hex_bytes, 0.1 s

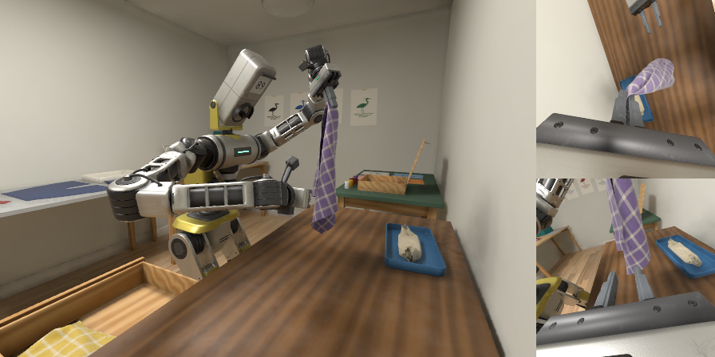R 93 183 744, 46 25 85, 88 0 -47, 30. L 208 -88 893, 21 85 -48, -35 53 77, 2. Base. Camera 1203, 0 17 99, 100 0 0

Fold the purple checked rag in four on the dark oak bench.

7FC7FE8267FF8277F8BB27E77F080B7FF86289DFFF800800800
